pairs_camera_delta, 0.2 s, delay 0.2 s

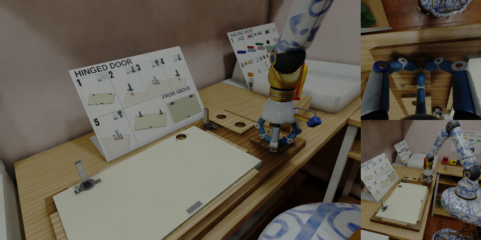R 270 73 619, 9 87 48, -99 11 -1, 20, tips 0 -18 132, 16 9 132, -16 9 133. Base. Camera 416, -9 -87 -48

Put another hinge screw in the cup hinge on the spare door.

position x=+0 y=+1 z=+1 grip=-9 thumb thumb_x=+0 thumb_y=+5 thumb_z=+0 index index_x=-4 index_y=-2 index_z=+0 middle middle_x=+4 middle_y=-2 middle_z=+0
